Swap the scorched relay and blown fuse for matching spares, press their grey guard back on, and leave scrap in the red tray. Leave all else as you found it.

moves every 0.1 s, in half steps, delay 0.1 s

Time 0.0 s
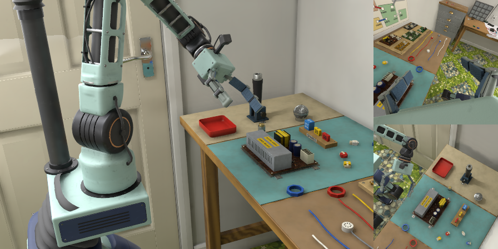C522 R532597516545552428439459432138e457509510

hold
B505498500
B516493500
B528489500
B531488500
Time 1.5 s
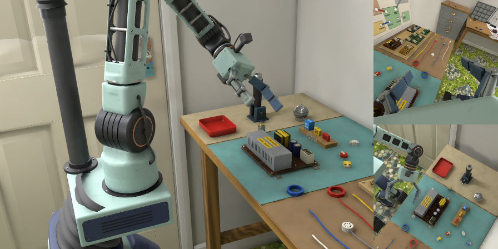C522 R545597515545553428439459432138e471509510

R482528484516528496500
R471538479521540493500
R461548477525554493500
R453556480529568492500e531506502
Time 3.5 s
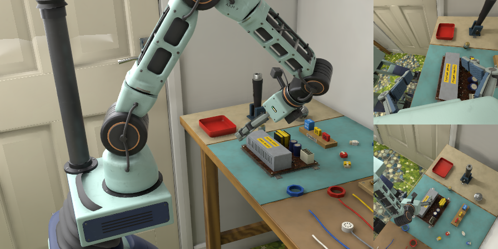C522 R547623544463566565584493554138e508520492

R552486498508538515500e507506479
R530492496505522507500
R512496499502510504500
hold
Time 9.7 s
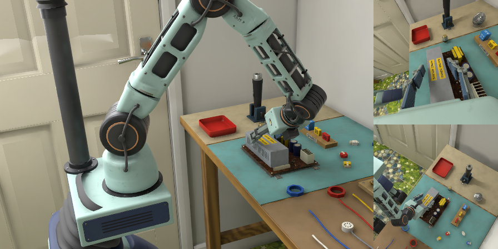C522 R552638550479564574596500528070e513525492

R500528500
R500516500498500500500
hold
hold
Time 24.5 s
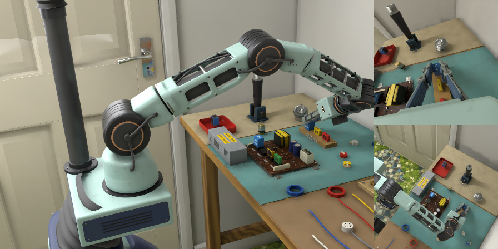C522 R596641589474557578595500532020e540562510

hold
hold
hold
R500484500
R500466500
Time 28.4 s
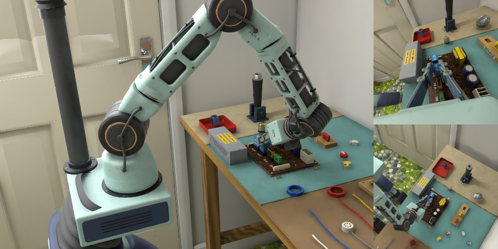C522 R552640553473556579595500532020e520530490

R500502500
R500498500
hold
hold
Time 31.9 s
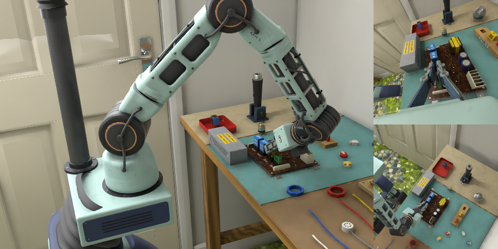C522 R555641544474560576595500532008e519530487

R500458500
R497450506
R492438515
R475450541
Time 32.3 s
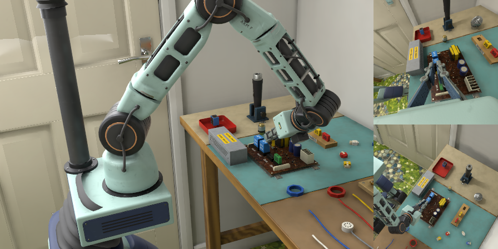C522 R554628546475560576595500532008e512524489

R462474567
R454492582
R452498585502500502500
R449500589
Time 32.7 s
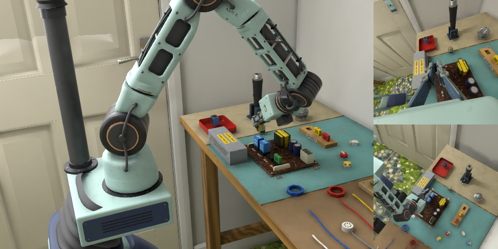C522 R545626562474559576595500532008e506520494

R449500589
R450500587
R451500589
R449500589502500500500
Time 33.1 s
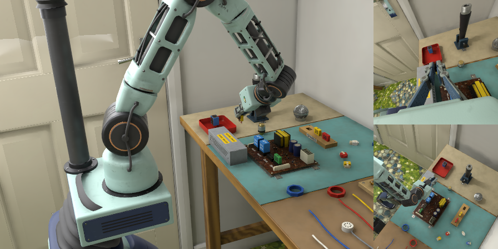C522 R534626582474559576595500532008e503518501

R449500589
R455504578
R460510567
R472524548
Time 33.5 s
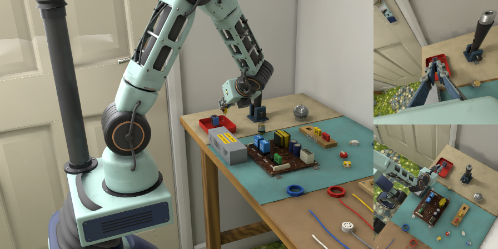C522 R523627602473558577595500533008e502519507

R483538528
R495542511
R499536504
R500520500
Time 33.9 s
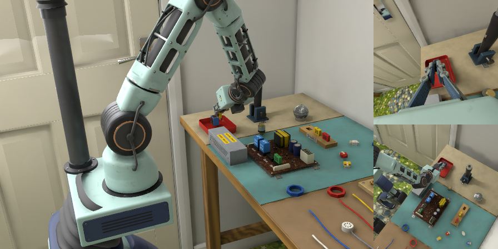C522 R522635604474558577595500532008e508523510

hold
hold
R500500500
R500504500
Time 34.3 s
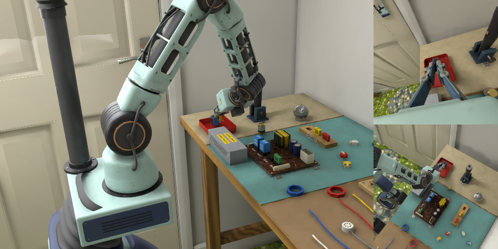C522 R522636604474558577595500532008e509524510

R500516500
R500528500
R500528500
R500524500
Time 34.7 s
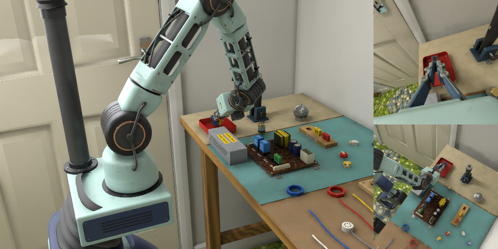C522 R522640604474558577595500532008e512527511

R500520500
R500516500500500500514
R500508500
hold
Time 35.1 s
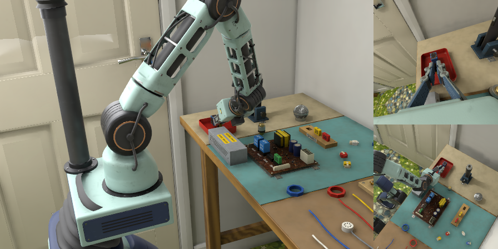C522 R522644604474557577595500532014e515529512

hold
hold
hold
hold
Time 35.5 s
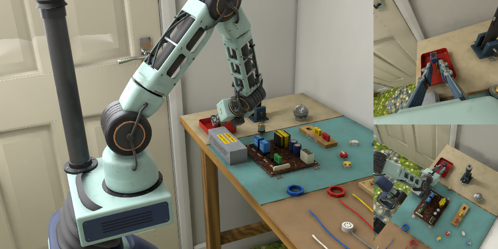C522 R522644604474558577595500532022e515529512

R500478500
R502452500
R512436497
R527436493
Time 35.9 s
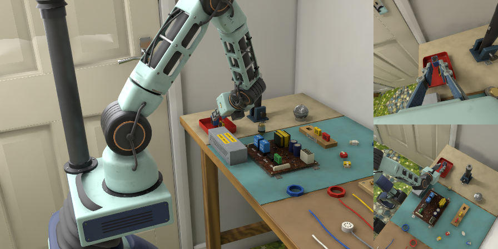C522 R523635604474558577595500532022e509524510

R554456483
R577480474500500500503
R591496471
R597500470502500502500
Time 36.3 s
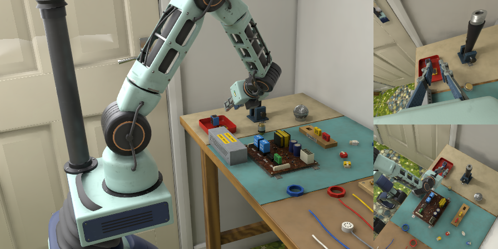C522 R538629599474558577595500532025e510524508

R599502468
R595502468
R597500470
R595500470
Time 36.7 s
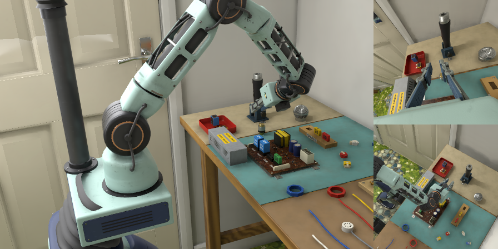C522 R559629591473558577595501533025e520531506

R595500470502502498503
R597500468
R597500468
R595502470500500500500
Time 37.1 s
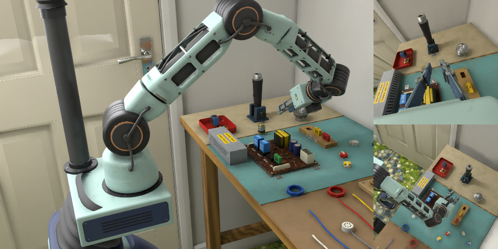C522 R580629584474558577595500532028e529541505

R589502473
R578506476
R556516481
R535526490
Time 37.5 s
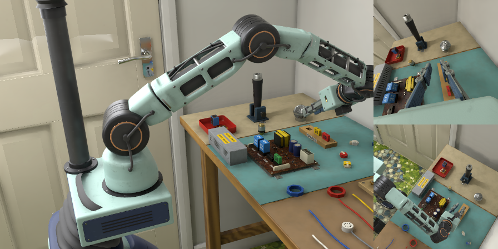C522 R596631578473558577594500533028e538555504

R516532496
R506532499
R502520500
hold
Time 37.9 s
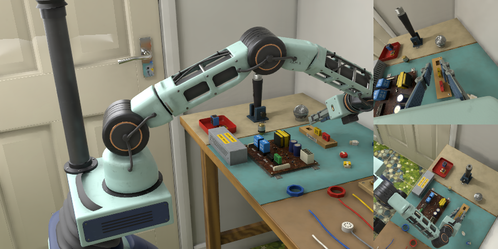C522 R599637578473558577595500532028e540560504

hold
hold
R502514502500500500495
R502530502
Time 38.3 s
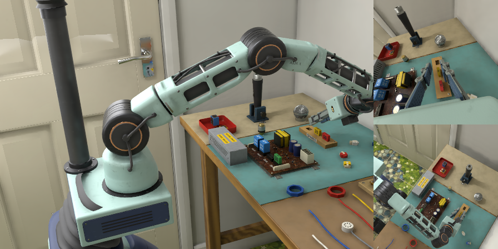C522 R599639578474558577595500532024e540560504

R502534502
R500526502
R500516500
hold
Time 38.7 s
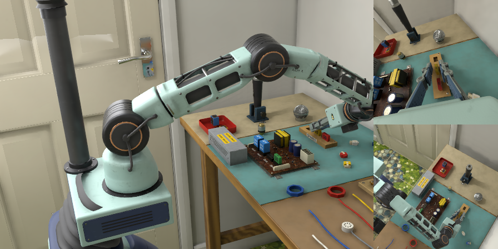C522 R599643578474557577595500532023e542564505

hold
R500500500500500500477
hold
hold
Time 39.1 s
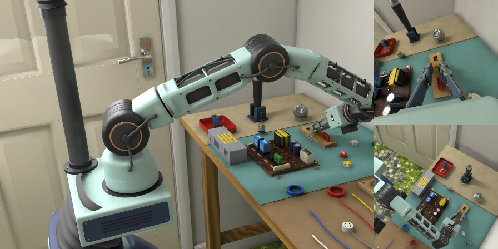C522 R599643578474557578595500532011e542564505

hold
hold
hold
hold
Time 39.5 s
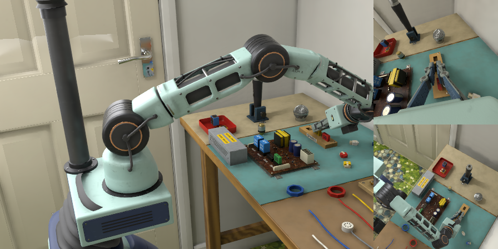C522 R599643578474557578595500532008e542564505

hold
R500484500
R500464500
R500444500
R496432497
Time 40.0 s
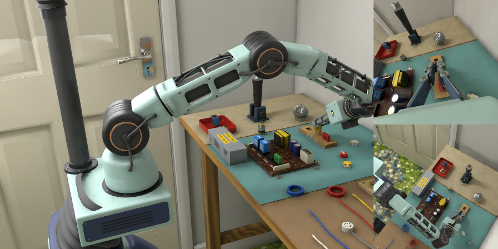C522 R599636578474557578595500532008e540560504

R478438483
R460452467
R440474451
R424490439
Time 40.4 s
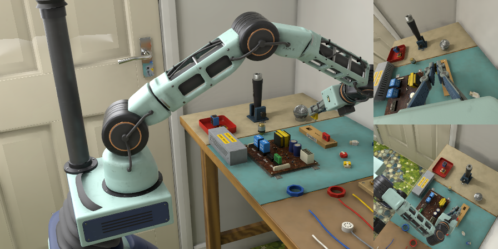C522 R591626571475558578595499532008e533546500

R417498436e454436471
R417500434e453442476
R419500433
R419500435
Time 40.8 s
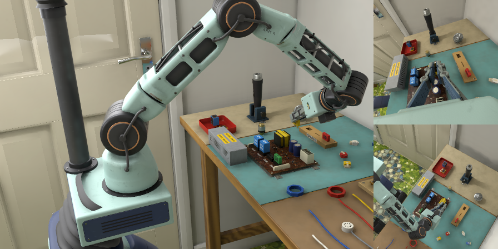C522 R573626558475557578595499531008e522532493

R419502435
R426504441
R444516457
R464530472
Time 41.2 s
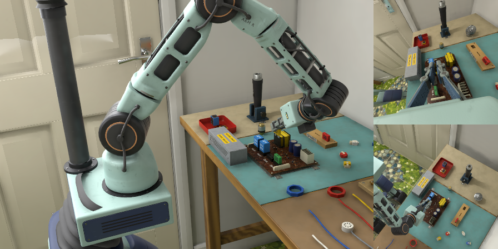C522 R557627546475557578595499532008e514525488

R484544486
R493550495
R500544500
R500530500
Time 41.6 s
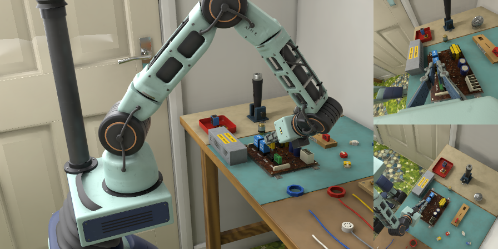C522 R555637544473557578595500533008e519529487

R500518500
R500506500
hold
hold
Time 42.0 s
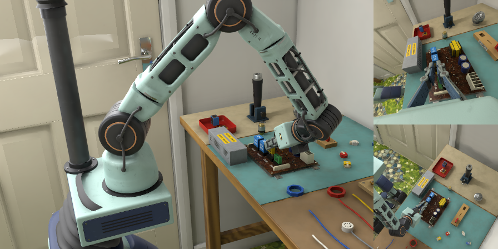C522 R555639544474557578595500532008e520530487

R500502500
R500504500
R500508500
R500510500
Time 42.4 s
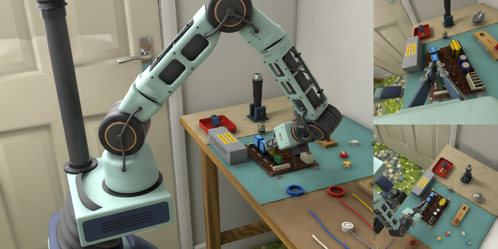C522 R555640544474557578595500532008e520531487

R502512500
R500516500
R500518500
R500520500
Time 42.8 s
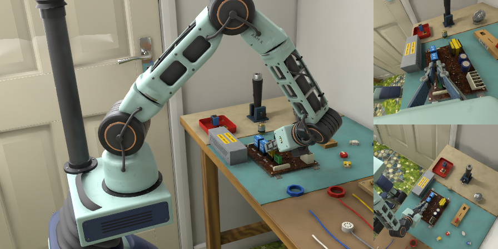C522 R555642544474557578595500532008e522532487

R500522500
R500518500
R500516500
hold
R500510500
R500504500
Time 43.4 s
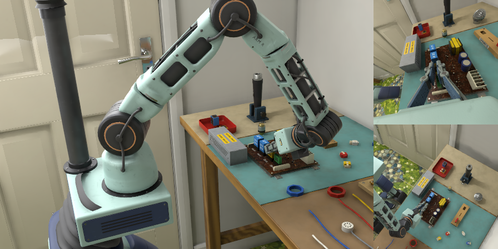C522 R555643544474556578595500532008e522533487

R500500500
R500498500
hold
R500496498
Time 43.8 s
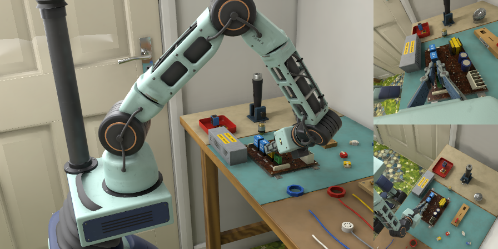C522 R555643544474557578595500532008e522532487

hold
hold
R500498498500500500515
R500500498
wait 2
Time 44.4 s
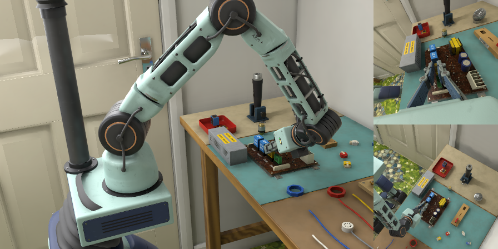C522 R555642544474557578595500532021e521532487

R500502500
hold
hold
hold
R500474500
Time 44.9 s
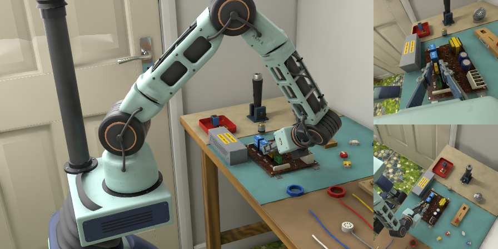C522 R555643544474557578595500532023e522532487

R498448502500500500506
R485438510
R468442522500500500520
R444462539
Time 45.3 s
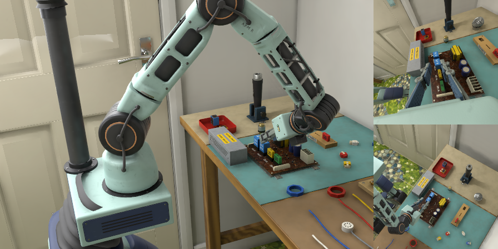C522 R552630546474558577595500532035e512524488

R422482552498500500528
R412494557
R414496555498500500519
R426498550498500500500
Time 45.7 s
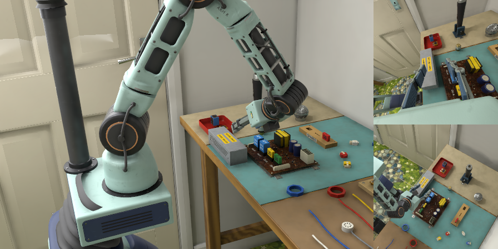C522 R534628558475559577595500531069e501517493

R438500540498500500507
R463510525
R481518512
R494514503
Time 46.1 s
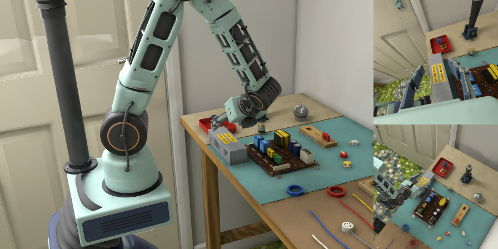C522 R525630565475559576595500531075e497515495

hold
hold
R500500500
R500504500500500500495
R500522500
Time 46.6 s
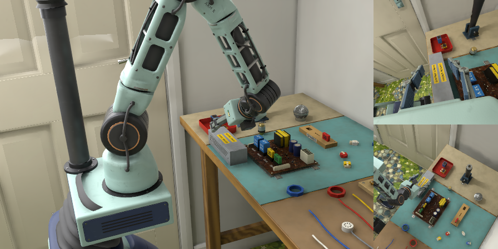C522 R525631565475559576595500531075e498515495

R500542500
R498552500
R498554500
R500544500
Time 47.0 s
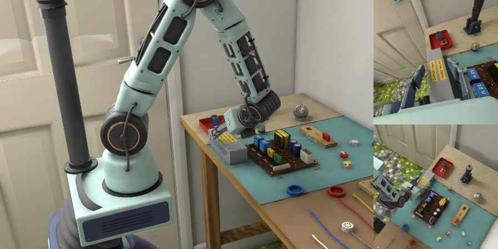C522 R524640565474559577595500532071e508521495

R500532500
R500516500
hold
hold
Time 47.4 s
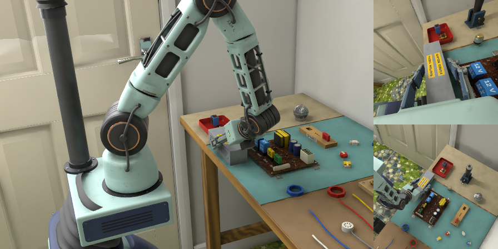C522 R525646565475559577595500531071e512524496

R500500498498500500460
R500500498500500500460
R500500500500500500460
R500500500500500500460
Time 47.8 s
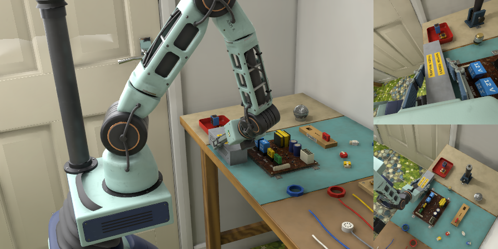C522 R525646565475559577595500531056e512523496

R500500500500500500490
R500500500500500500490
R500500500500500500490
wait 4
R500476500
